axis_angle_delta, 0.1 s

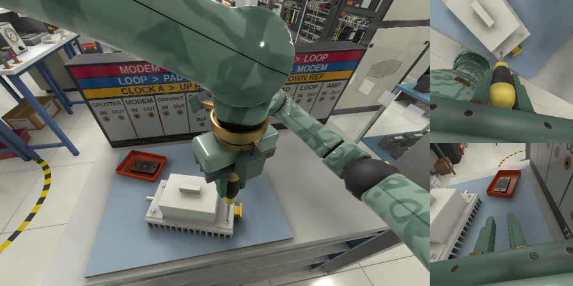R 566 -56 128, -9 88 -46, 100 10 -1, 20. L 327 -60 222, -1 0 -100, 34 -94 -1, 29. Base. Head -7 44. Camera 161 -10 493, 71 -9 -70, -12 -99 0

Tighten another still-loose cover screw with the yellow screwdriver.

right position: 0.0 0.0 0.0
left position: 0.0 0.0 -0.4; rotation: 0.01 0.03 -1.00 1.0; gripper: 0.0
base: 0.0 0.0 0.0
